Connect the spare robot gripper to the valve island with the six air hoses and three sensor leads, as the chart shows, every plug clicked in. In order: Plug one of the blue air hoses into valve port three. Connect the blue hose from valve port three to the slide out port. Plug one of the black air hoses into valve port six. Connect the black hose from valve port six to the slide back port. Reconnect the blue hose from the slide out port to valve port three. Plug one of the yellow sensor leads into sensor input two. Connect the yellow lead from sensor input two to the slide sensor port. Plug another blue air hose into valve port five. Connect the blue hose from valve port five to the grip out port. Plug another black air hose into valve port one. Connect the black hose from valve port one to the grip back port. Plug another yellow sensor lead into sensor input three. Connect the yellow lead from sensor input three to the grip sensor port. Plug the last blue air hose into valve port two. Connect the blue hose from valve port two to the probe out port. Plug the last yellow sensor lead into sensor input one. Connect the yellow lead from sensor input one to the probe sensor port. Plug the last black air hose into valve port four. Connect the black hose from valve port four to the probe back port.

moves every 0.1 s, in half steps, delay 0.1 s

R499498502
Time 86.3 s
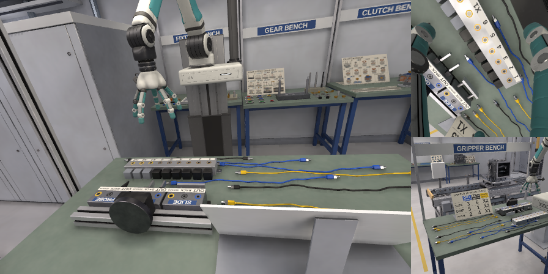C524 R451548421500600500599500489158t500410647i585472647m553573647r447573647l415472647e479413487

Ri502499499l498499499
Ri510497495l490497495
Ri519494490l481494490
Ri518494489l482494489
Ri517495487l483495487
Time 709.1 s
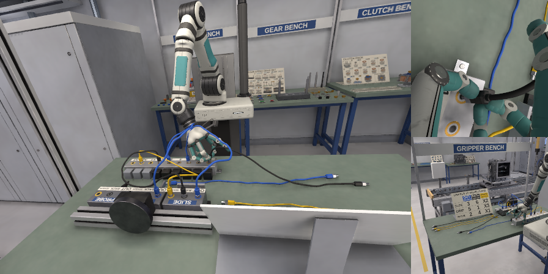C524 R496603418543582462436497423012t500485632i589471645m508511632r493512632l411471645e491464488

R495502504500500497500
R496502502
R495502504502500501500
R492502507505500506500
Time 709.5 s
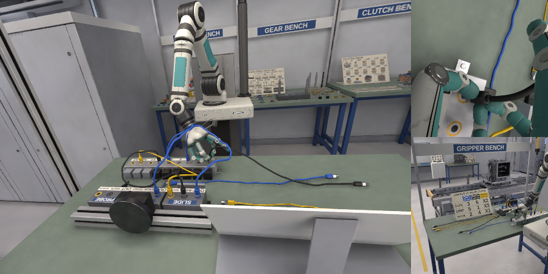C524 R495603418544581462436498423012t500485632i589471645m507511632r493512632l411471645e491464488

R490502510510500513500
R490500507512502517500t500511492m495492494r504491493
R492500507516502522500
R492500507519500524500
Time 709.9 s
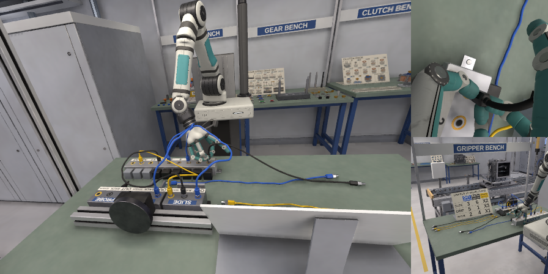C524 R494603420536588468436498423011t500485632i589471645m507511631r494512632l411471645e494462490

R494500505521500526500
R496500502522502527500
R497498500516502519500
R497500500506500509500
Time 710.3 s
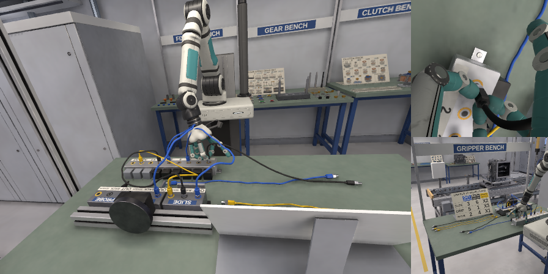C524 R493604420519596482436498423011t500485632i589471645m507511632r493509631l411471645e499462490

hold
hold
hold
hold
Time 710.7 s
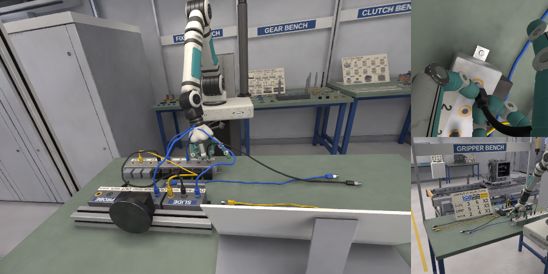C524 R493604420517597482436497423010t500485632i589471645m507511632r493509631l411471645e499462490

R500500503500500507500t500513490i501500500m493489491r506492493l499499500
R500500503498500513500t500518484m490485486r509488488
R500504503t500519483m489484485r509487487
R499508502i499500500
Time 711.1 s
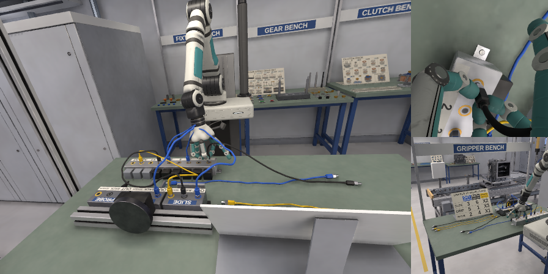C524 R493604420512598482436493423010t500486632i590471645m507511632r493509631l410471645e500461491

R499512502
R498514503
R498512503
R498512503
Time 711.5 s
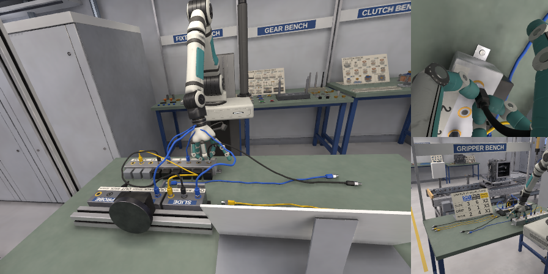C524 R493605420511598481436493423010t500486632i589471645m507511632r493509631l410470645e500461490

R498512503
R498514503
hold
hold
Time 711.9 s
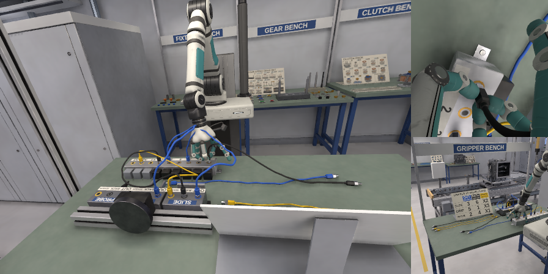C524 R493605420511598481436493423010t500486632i589471645m507512632r493509631l410470645e500462490

hold
R499516502
R499518502
hold
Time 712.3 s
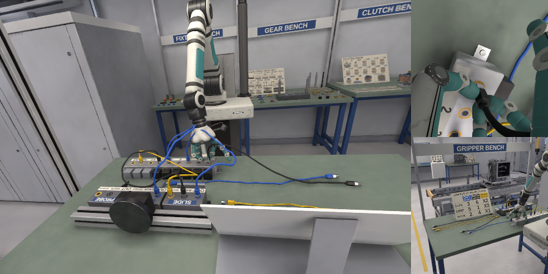C524 R493606420511598481436493423010t500486632i589471645m507512632r493509631l410470645e500462489

R498510503
hold
hold
hold
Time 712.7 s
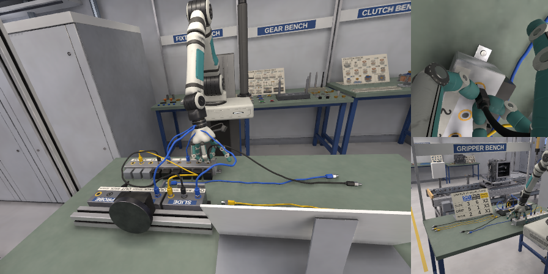C524 R493606420511598481436493423010t500486632i589471645m507512632r493509631l410470645e500462489

R499508502t500510492m494491493r505493494
R499504502t500501500m500499500r500499500
R498498503t500499500m500501500r500501500
R498488506m501500500r500501500
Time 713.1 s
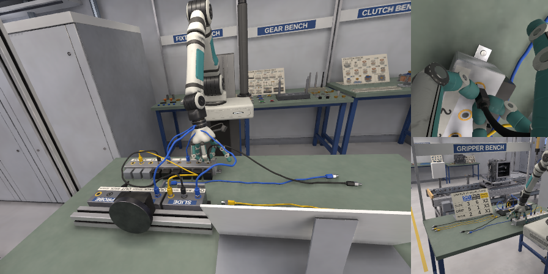C524 R493606420511598481436493423011t500485632i589471645m507512633r493509631l410470645e500462489

R496472512r500501500
R493456522503500500500m500499499
R491444541507500500500t500497500m501501499r498503500
R491440556509500502500t500493500i508497496m504504498r494508500l492498496
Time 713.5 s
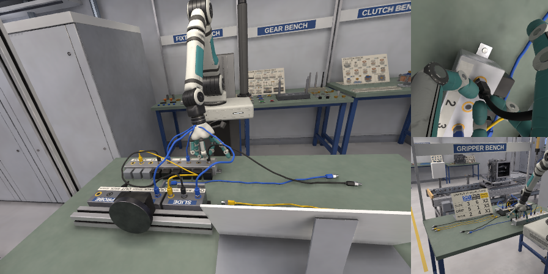C524 R492600424512598483436494423013t500485632i589471645m508513633r493510631l410470645e502458499

R489444562509500502500t500490501i515495491m506508500r491512501l485496491
R490454560510500500500t500488500i516495490m508509500r489514501l485495491
R492466547509500502500t500489502i514496490m507509501r491511502l488496491
R494478531506500502500t500493501i510497493m505506501r495507502l491497493
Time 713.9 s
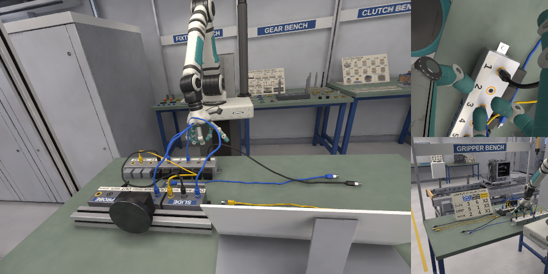C524 R490589436511599489436499423039t500472632i604466636m515521632r483523631l395466636e505455513

R496488515i506498495r499502502l496499496
Ri503499497r500500501
Ri502499498l496499496
Ri504499496
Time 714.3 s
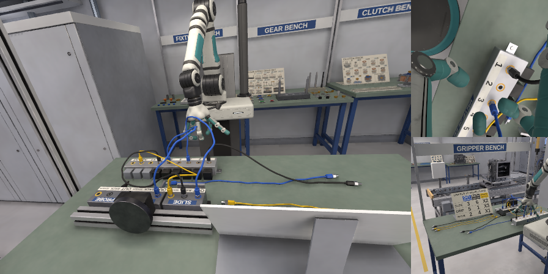C524 R490587439511599491436500423049t500467633i610464632m519526633r481527633l393465634e506455515

Ri504499497
R499500502
Ri501500499
hold
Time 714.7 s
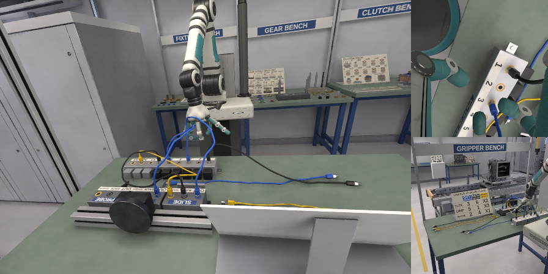C524 R490587439510599491436500423049t500467633i613464629m519526633r481527633l392465633e506455515

hold
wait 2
R511496508500492503500t500503499m499498499r502498499
R528492516502482507500i499500501r502497499
R556488525506468512500t500501499i500499500m500499499r501499499
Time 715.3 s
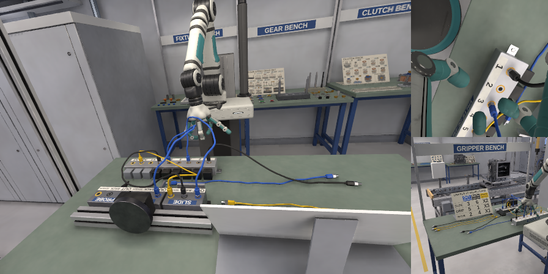C524 R493586440508599492441499419046t500469633i613464629m518525632r482525633l392465633e507455518

R581486529509456514500t500503500m498498500r502498500
R603486520508448513500t500502499i499500501m498497498r502497498
R616490510507446508500t500499500i500501500m499500500r501499500
R625496494503444502500t500501500m499499500r501499500
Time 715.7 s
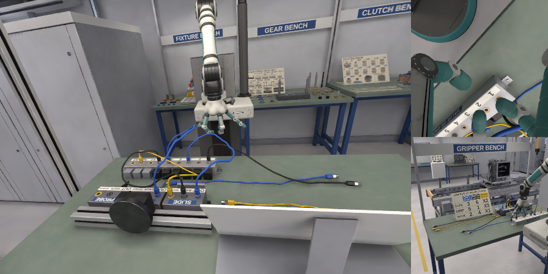C524 R513584445500600499474499403041t500471632i612463630m516523631r484523632l392465633e508455522

R626502480503444500500t500504499i500501500m499499500r501498500
R618506466501440498500t500510496i498500501m496494497r504494497l499499499
R611508459500434497500t500500501i502499497m501500500r500500501l496498496
R601508453501428496500t500498502i502499498m501501502r499501501l497499498
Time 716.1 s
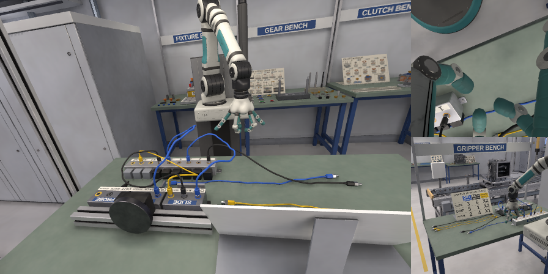C524 R539585438498600500519500402032t500477630i607465634m514520630r486520631l392465634e513456511

R593510450501424496500i505498495l496499496
R589510445500422497500i505498495l496499497
R589510445500422497500m499499500
R588510446500422497500i502499498
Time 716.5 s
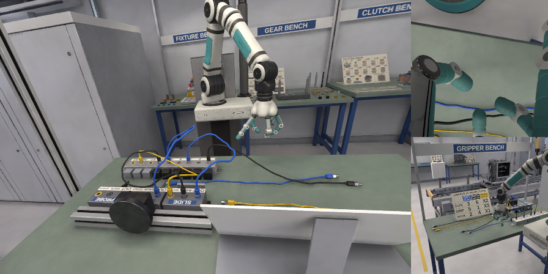C524 R559587427499600500569501428038t500473633i609465633m516522633r484522632l387463629e522460496

R587512448500422497500i502499498
R587510448498424499500
R588510446498424499500t500501500i505499496r501499500
R587510448500422497500i504499496
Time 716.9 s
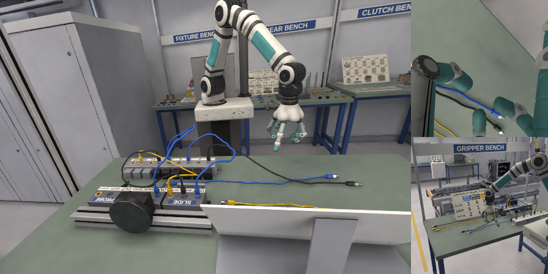C524 R578590415499600500598501478037t500474633i609464633m515521633r484522632l388464630e533468484

R585514447500422497500t500501500i504499496
R579516445498422499500
R576518442498422499500t500501500m499499500
R570522440498424499500t500502499i499500501m499498499r501499499l500500499
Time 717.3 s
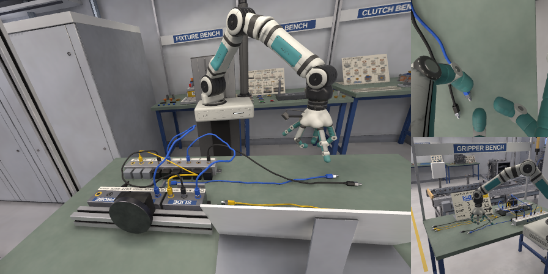C524 R596593402500600501593500536035t500475633i613463629m515521633r485521632l388464630e544479473

R567526438498424499500t500501500i501500500m500499500r500499500l499500499
R565528437498422499500l498499498
R564526438498424499500r500500501l497499497
R561524443500430497500l497499497
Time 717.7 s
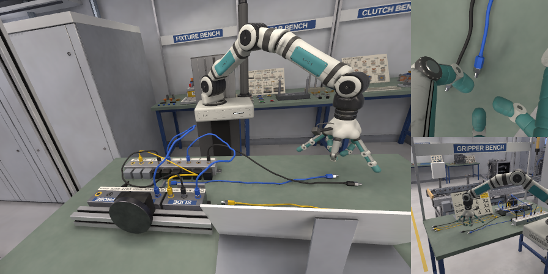C524 R611600388499600501559500581034t500476633i612464630m515520632r485520632l389464631e554497463

R552520451500438497500m499500500r501500500
R537514465498454499500
R521508478498472499500
R509502492498486499500
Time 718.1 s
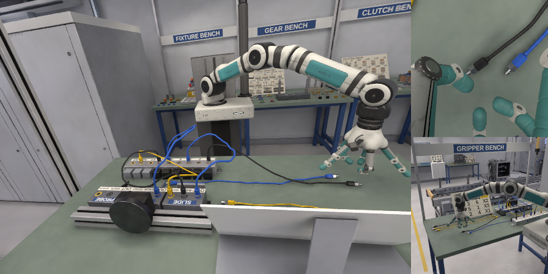C524 R620604380499600501527499596033t500476633i612464630m514520632r486520633l389464631e559513457

hold
R499498502
hold
hold
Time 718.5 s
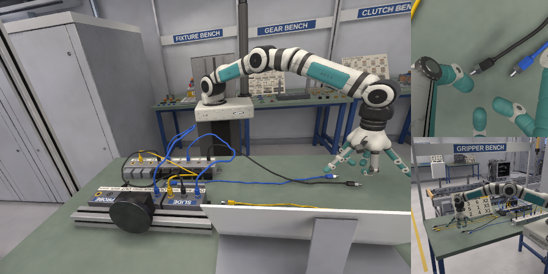C524 R620604379500600500525500597033t500476633i612464630m514520632r486520633l389464631e560514457

hold
hold
R498496503
R498494503
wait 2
